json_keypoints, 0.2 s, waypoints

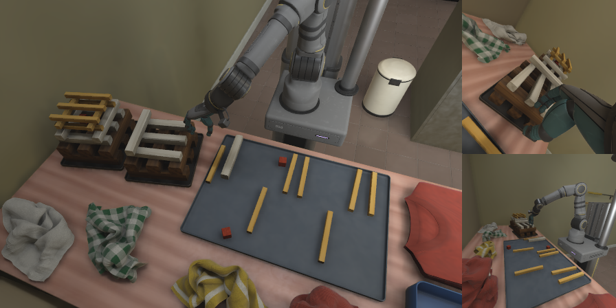R 404 -241 147, 1 0 -100, 9 -100 0, 37, tips 13 15 104, 18 64 106, 3 64 105. Base. Camera 904 56 790, -56 -23 -80, -34 94 -3
{"arm": {"points": [403.4, -240.8, 267.3, 401.7, -212.8, 147.2, 406.9, -269.5, 147.4], "thumb": [13.0, 14.5, 104.5], "index": [17.6, 63.7, 105.5], "middle": [3.3, 64.4, 104.9]}, "base": [0.0, 0.0, 0.000]}

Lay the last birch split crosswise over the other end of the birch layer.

{"arm": {"points": [381.0, -180.8, 237.4, 379.3, -152.4, 117.5, 382.7, -209.0, 117.4], "thumb": [13.2, 14.2, 104.5], "middle": [3.3, 64.0, 104.9]}, "base": [-0.1, -0.1, 0.000]}
